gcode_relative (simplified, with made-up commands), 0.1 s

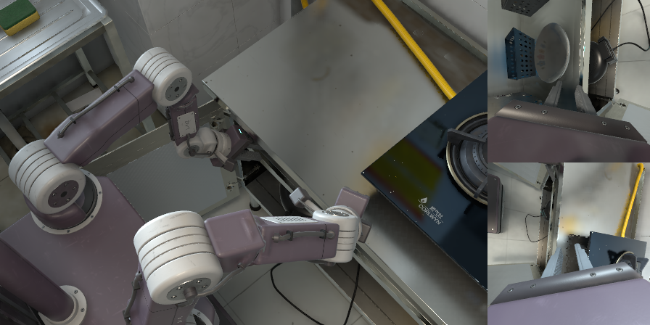R 454 -210 680, 47 25 -85, 79 32 53, 30. L 526 160 341, 66 -20 -73, -70 20 -69, 32. Camera 81 -485 1729, 25 41 -88, 77 -63 -8

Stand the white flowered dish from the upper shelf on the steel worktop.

T2 G91 G1 X3.9 Y-7.8 Z-1.8 A0.3 B0.5 C-1.0 S32.1
